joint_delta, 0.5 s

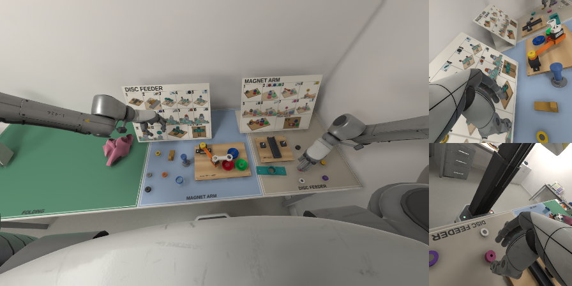R joints 63 85 -120 88 -32 55 32, 372 -473 51, 0 0 -100, -50 87 0, 37, tips 14 24 134, 26 77 135, 7 77 135, -11 44 71. L joints 88 69 -128 113 38 -2 44, 576 237 133, 0 0 -100, -51 86 0, 41, tips 14 -22 134, 25 -79 136, 7 -80 135, -11 -43 71. Torso joints 807. Base. Head -5 57. Camera 125 -7 693, 54 -5 -84, -9 -100 0

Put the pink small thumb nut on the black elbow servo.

R475466490473532475469501t500500500i500500500m500500500r500500500 L497500502499499499500499t500500500i500500500r500500500 T501 B500500500
